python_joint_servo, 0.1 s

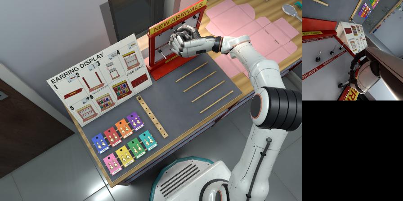R joints 41 35 95 60 90 102, 740 -245 278, 100 6 -2, -6 95 -29, 0, tips 23 50 154, 31 78 157, 9 64 89, -14 61 79, -31 60 73. Torso joints 573. Base. Camera 259 200 1096, 30 -20 -93, -56 -83 0
arm.servo_j([0.723, 0.609, 1.654, 1.055, 1.577, 1.778])
arm.gripper.move(0.000)
arm.move_thumb(0.023, 0.050, 0.154)
arm.move_index(0.031, 0.078, 0.157)
arm.move_middle(0.009, 0.064, 0.089)
arm.move_ring(-0.014, 0.061, 0.079)
arm.move_little(-0.031, 0.060, 0.073)
torso.move(0.573)
base.move(0.000, 0.000, 0.000)

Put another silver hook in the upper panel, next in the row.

arm.servo_j([0.721, 0.607, 1.657, 1.057, 1.575, 1.778])
arm.move_thumb(0.028, 0.067, 0.146)
arm.move_index(0.029, 0.064, 0.149)
arm.move_middle(0.009, 0.064, 0.088)
arm.move_little(-0.031, 0.060, 0.072)
